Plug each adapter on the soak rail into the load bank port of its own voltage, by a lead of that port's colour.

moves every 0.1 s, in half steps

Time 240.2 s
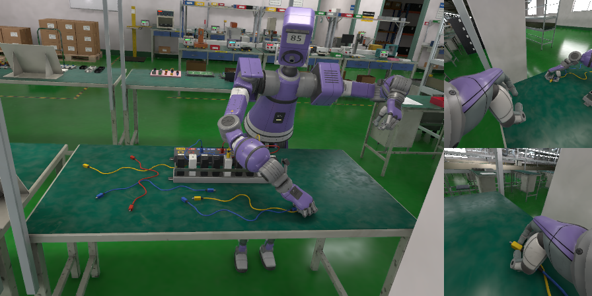C524 R590673510533588535572500431005t518532606i518561608m507544574r490540566e517618570 L667607567455589500502501600009t517470606i518436608m507456574r490460566e708589659

Rt500502500i501495500
Rt500502500i500497500
Rt501504498i501495497m500500499r500500499
Rt501511493i502489492m500500497r500500497
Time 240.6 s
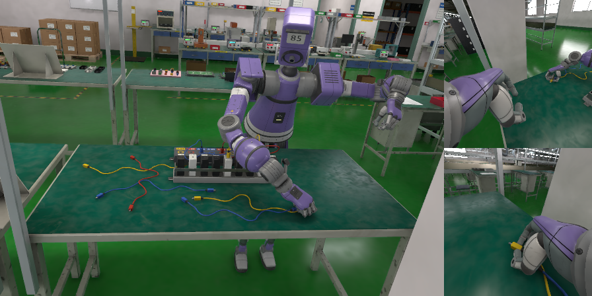C524 R590673510533588535572500431003t518533606i518558608m507544574r490540566e517618570 L667607567455589500502501600009t517470606i518436608m507456574r490460566e708589659

Rt502514492i503486491
Rt501509495i502491494m500500497r500500497
Rt501507497i502492496m500500497r500500497
Rm500500497
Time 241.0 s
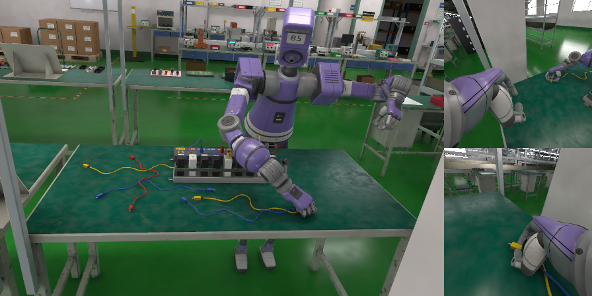C524 R590674510533588535572500431002t518534605i519558607m507544570r490540562e517618570 L667607567455589500502501600009t517470606i518436608m507456574r490460566e708589659

Rm500500497r500501497
Rm500500497r500501497
hold
Rm500500497r500501498
